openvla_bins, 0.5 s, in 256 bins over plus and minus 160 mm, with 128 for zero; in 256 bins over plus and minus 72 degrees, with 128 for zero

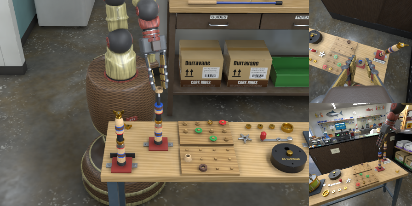R 16 -72 1536, 15 97 19, -94 20 -28, 30. Base. Camera 1153, 0 -81 -59

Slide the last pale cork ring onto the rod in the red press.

127 143 141 128 128 128 41 128 128 128
